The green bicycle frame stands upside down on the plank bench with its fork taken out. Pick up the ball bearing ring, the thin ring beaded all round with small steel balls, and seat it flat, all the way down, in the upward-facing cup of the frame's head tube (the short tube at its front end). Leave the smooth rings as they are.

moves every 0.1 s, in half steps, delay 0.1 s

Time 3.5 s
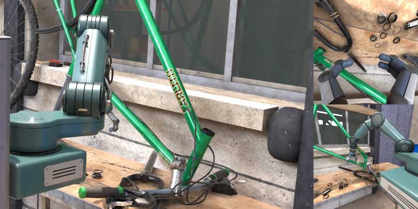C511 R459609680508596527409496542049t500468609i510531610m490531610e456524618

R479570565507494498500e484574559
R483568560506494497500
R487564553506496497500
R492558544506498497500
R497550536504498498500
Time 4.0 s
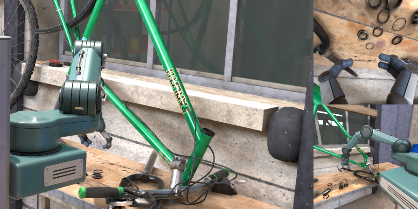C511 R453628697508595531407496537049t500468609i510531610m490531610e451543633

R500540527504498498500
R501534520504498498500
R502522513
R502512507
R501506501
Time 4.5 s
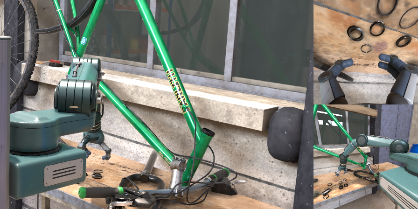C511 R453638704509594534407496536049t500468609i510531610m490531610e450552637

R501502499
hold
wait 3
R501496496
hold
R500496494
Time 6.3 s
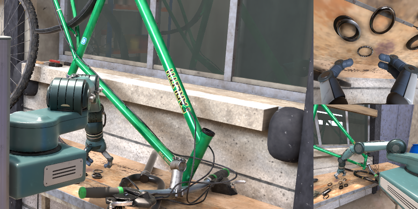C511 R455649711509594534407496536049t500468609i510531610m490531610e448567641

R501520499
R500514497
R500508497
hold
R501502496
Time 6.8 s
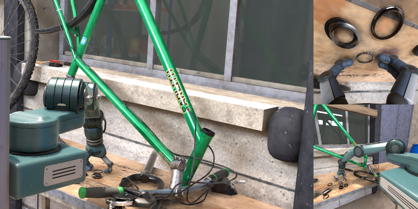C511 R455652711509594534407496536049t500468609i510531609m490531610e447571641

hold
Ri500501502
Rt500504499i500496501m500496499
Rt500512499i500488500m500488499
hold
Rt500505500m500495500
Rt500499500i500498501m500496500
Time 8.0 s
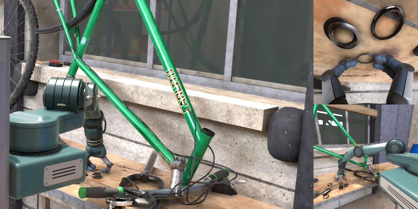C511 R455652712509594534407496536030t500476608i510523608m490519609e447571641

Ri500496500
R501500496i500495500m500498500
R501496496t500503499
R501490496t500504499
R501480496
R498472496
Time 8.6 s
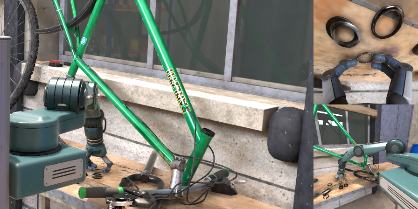C511 R455650711509594534407496536028t500477608i510523610m490517608e448568641

R498468496t500502499
R500468497
R501474496
R498480496
R500486497
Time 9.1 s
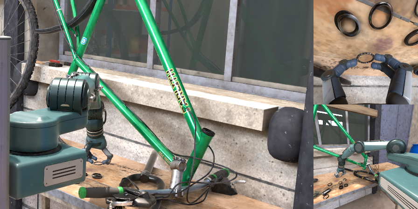C511 R455643711509594534407496536029t500476608i510522610m490516608e448562641

hold
R500496497
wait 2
R507476490
R513454485
R520434478501502501500
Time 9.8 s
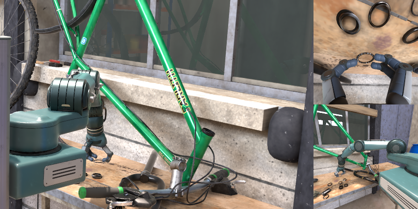C511 R456639711509594534407496536029t500476608i510522610m490516608e450557640

R530420470502506504500
R539414463503510506500
R543416458503512506500
R550420454503514506500t500503499i500495498e537442450
R557424452503514506500
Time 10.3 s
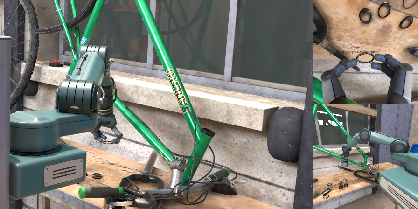C511 R466618702508593536410491543029t500476608i510522610m490516608e459537628

R561428450503516508500t500504499i500494497m500499500
R564434447503518508500t500505499
R568440446505518507500
R571444446505518507500t500504499
R575448447503518508500t500503499i500495498m500501500
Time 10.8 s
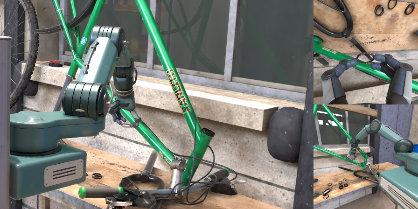C511 R484599688508592539419483557028t500476609i510522610m490516608e470523612

R578454447505518510500
R581460446506518508500
R585462448505518507500
R588468450505518507500
R588472453505516507500
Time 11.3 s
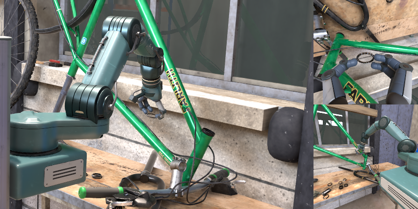C511 R506588674508591541432475569028t500476609i510522609m490517608e480519599

R591476456503516506500
R594482459503514506500
R590490466503512506500
R584496473503510503500
R577504483503508503500
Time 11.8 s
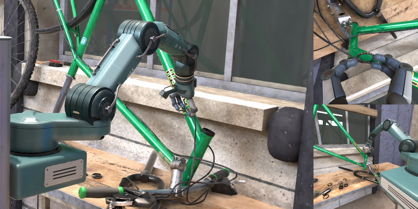C511 R532583664508590543443469576028t500476609i510522609m490517608e492523595

R569510492
R555518504
R542522511
R525524514
R513522515
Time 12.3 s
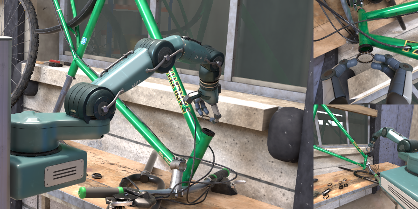C511 R548588664508590544446467577028t500476609i510522609m490517608e501536601

R506514511501502499500
R503508506
R501504501
hold
R499500499
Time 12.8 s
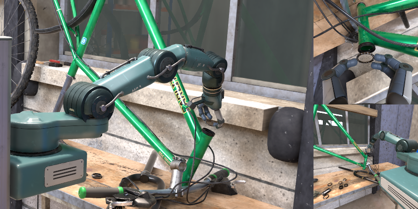C511 R550591667509589544446467578028t500476609i510522609m490517608e502540603

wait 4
R497500497
R494500497
hold
hold
hold
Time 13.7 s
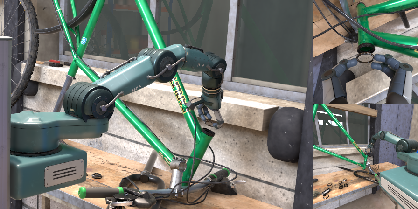C511 R549591667509589544446467578028t500476609i510522609m490517608e501539603

R499504504
R499512510
R499514510
R500512508
R500512506
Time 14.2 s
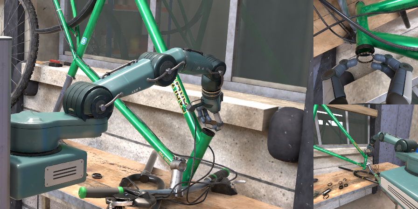C511 R550594670509589544446467578028t500476609i510522609m490517608e502543605

R500510503
R499508501
R497506500
R496506499
hold
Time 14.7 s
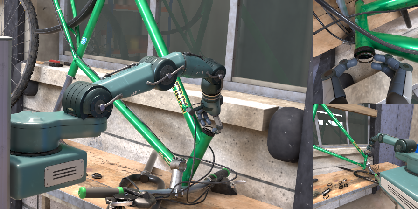C511 R550597671509589544446467578028t500476609i510522609m490517608e502545606

R497500497
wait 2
Rt500502499i500496499
Rt500501500i500499500
R498498496t500499500i500501500m500501500
Rt500498500i500502500m500502500
Rt500496500i500504500m500504500
Rt500492501i500508500m500511501
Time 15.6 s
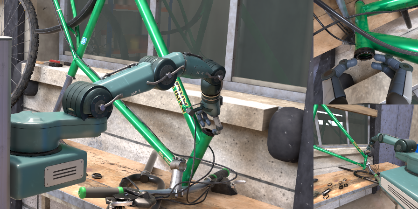C511 R550597671509589544446467578031t500475609i510523610m490518608e502545606

Rt500494500i500505499
Rm500508501
Rt500499500i500501500m500504500
Rt500501499
Rt500501499
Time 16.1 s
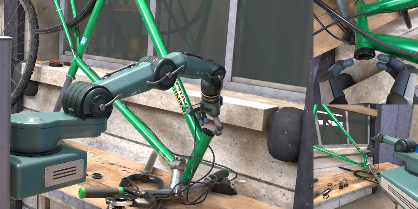C511 R550597671509589544446467578045t500469609i510529609m490528609e502545606

R498496496m500501500
R497494494
R495486490
R495476485
R493464475
R487454469
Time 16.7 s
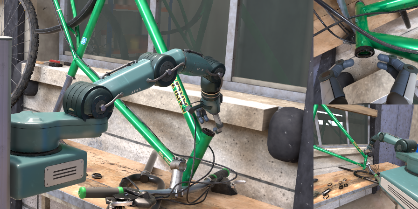C511 R549593669509589544446467578045t500470608i510529609m490529609e501539603

R484450464
R482450460
R483458463
R483468468
R488478478
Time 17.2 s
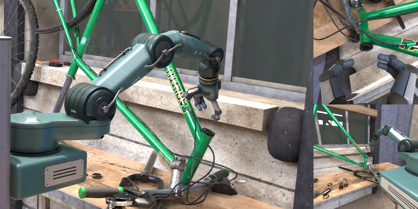C511 R545581659509589544446467578045t500470608i510529609m490529609e497526594

R492488488
R494494492
R495494493
hold
hold
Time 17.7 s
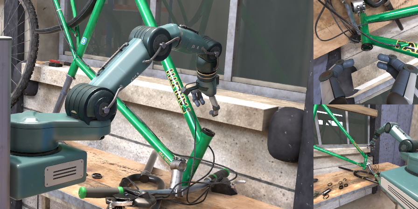C511 R544578657509589544446467577045t500470608i510529609m490529609e496524592

hold
hold
hold
hold
hold
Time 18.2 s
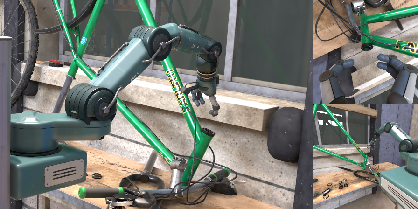C511 R544578656509589544446467578045t500470608i510529609m490529609e496524592

hold
hold
hold
hold
hold
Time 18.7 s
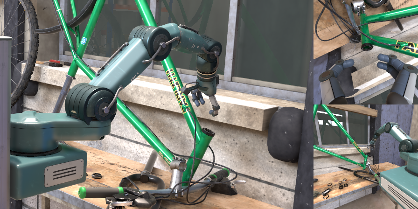C511 R544578656509589544446467578045t500470608i510529609m490529609e496524592

done
